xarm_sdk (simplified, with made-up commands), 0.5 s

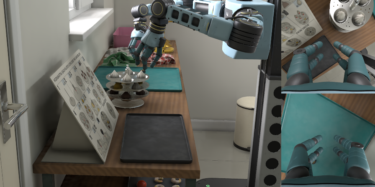R 509 -209 140, -2 28 -96, 91 41 10, 27, tips 18 -22 131, 19 22 131, -19 22 131, -19 -22 131. L 459 308 221, 28 -20 -94, -57 -82 0, 26, tips 19 21 131, 19 -21 131, -19 -21 131, -19 21 131. Base. Camera 400 1782 564, 5 -95 -30, -100 -5 1
right.set_servo_cartesian([508.8, -208.6, 139.6, 173.9, -15.1, 115.8])
right.set_gripper_position(207)
right.move_thumb(18.4, -21.6, 131.3)
right.move_index(18.6, 21.8, 130.9)
right.move_middle(-18.6, 21.6, 131.3)
right.move_ring(-18.6, -21.5, 131.2)
left.set_servo_cartesian([458.8, 307.8, 221.2, 179.9, -20.0, -34.9])
left.set_gripper_position(196)
left.move_thumb(18.8, 20.8, 131.4)
left.move_index(18.6, -21.1, 131.3)
left.move_middle(-18.6, -20.9, 130.9)
left.move_ring(-18.6, 21.1, 130.9)
base.move(0.0, 0.0, 0.0)

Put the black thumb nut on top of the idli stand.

right.set_servo_cartesian([497.6, -338.7, 101.0, 179.3, -2.0, 130.2])
right.set_gripper_position(209)
right.move_index(18.6, 21.9, 130.8)
right.move_middle(-18.6, 21.9, 131.3)
right.move_ring(-18.6, -21.8, 131.3)
left.set_servo_cartesian([458.7, 307.8, 221.2, 179.9, -19.9, -34.9])
left.set_gripper_position(195)
left.move_index(18.6, -21.2, 131.2)
left.move_ring(-18.6, 21.2, 130.9)
base.move(0.0, 0.2, 0.0)
